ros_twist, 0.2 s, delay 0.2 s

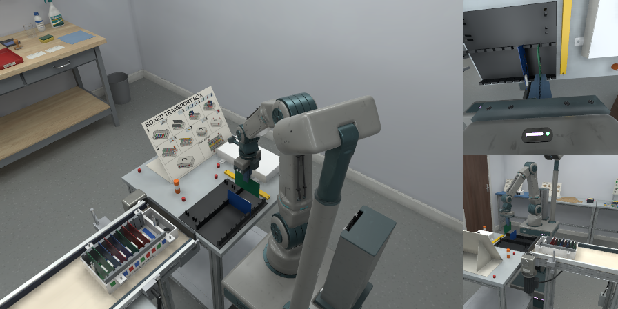R 358 -139 142, 0 0 -100, 1 -100 0, 1. Base. Camera -246 622 1090, 51 -57 -65, -75 -67 -1

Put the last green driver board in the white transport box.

twist: {linear: {x: 0.068, y: 0.247, z: 0.120}, angular: {x: 0.00, y: 0.00, z: 0.00}}
gripper: {position: 0.000}
cmd_vel: {linear: {x: 0.000, y: 0.000}, angular: {z: 0.00}}
